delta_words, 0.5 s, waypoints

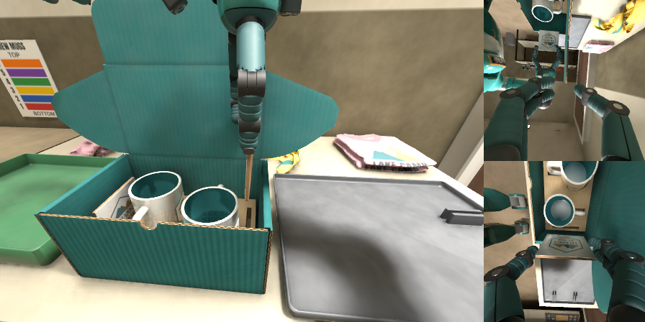R 5 63 213, -1 100 -1, -2 1 100, 81, tips 0 -49 146, 12 44 147, -12 53 147. L -235 -83 317, 92 38 -9, 9 3 100, 29, tips 0 24 145, 12 -23 146, -12 -23 146. Base. Head 6 29. Camera 279, 0 48 88, 100 0 0

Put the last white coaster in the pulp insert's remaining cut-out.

R down 65 ccw 1 tipright 1 close 15t500505500i500501500m500493500 L right 0 tipaway 0 open 1t500500500i500500500m500500500
